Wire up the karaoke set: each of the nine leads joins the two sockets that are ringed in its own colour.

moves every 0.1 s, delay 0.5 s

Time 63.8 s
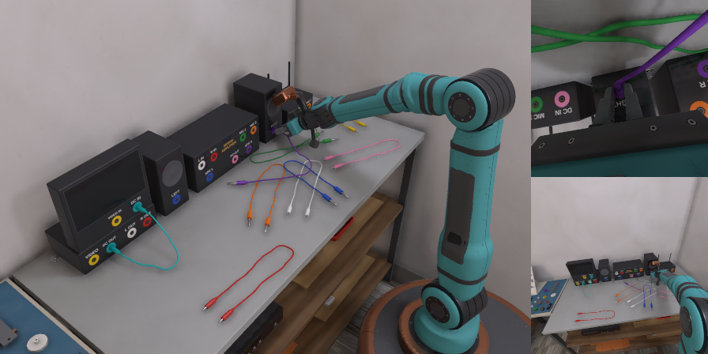C536 R506725625435558550439500421027

R504461460499493499500
R491465442499485497500
R477476429499476495500
R466489423498470493500
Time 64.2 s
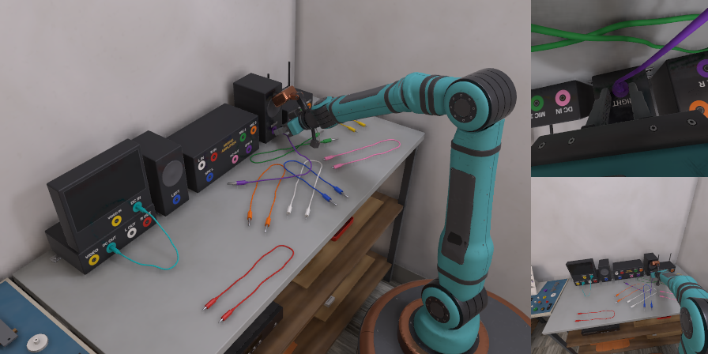C536 R507724625435557550439501421029

R460497422498466493500
R457502421498464493500
R456504421498464493500
R458506424498466493500
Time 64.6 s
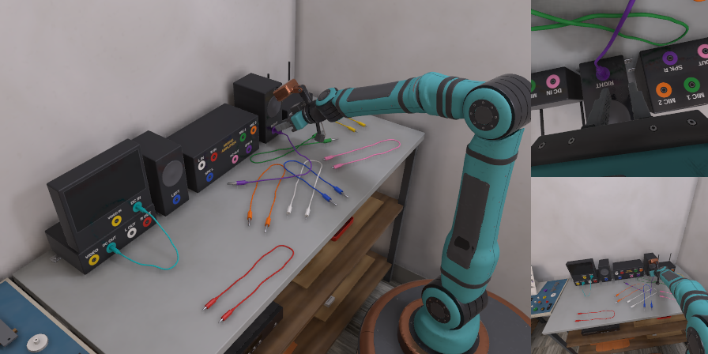C536 R507713612432559543447501415029

R461509429498472494500
R468513442498479496500
R477518458
R486518474
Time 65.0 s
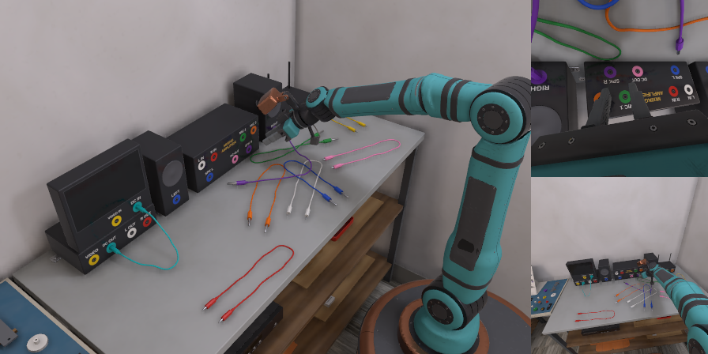C536 R494712587426565516481503402029

R493513487499497500500
R497506494
hold
hold
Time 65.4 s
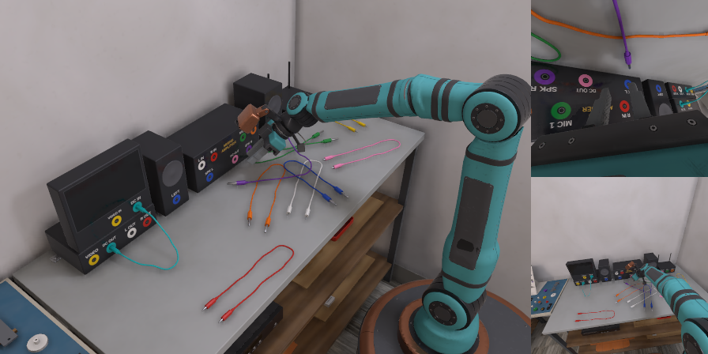C536 R482715566429570493511502401029

hold
R497508499499502500500
R494518499499503500500
R493526499499504500500
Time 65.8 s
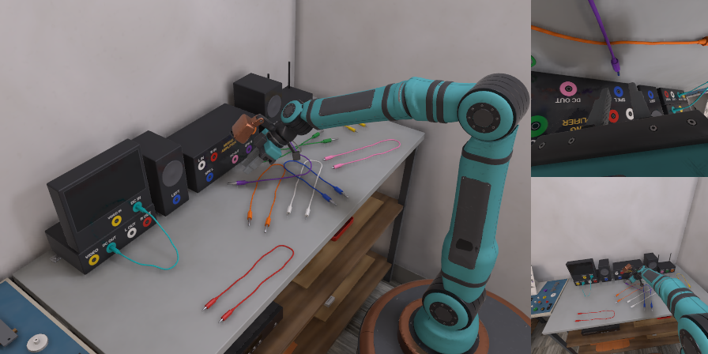C536 R479720561430570490514501401029

R494528500500503500500
R497524500
R499520500
R500512499500501500500
hold
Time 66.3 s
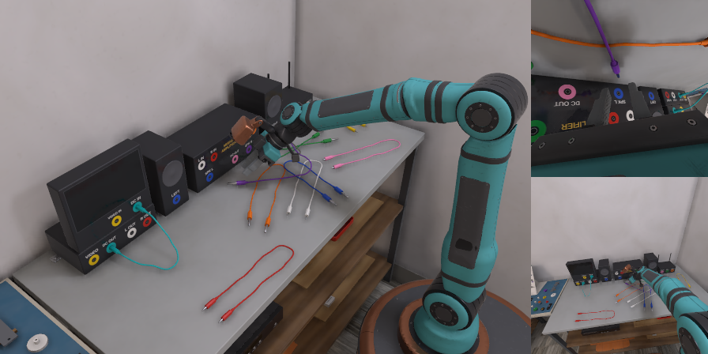C536 R478722561430570491513500401029

hold
hold
hold
R501499500500500500471
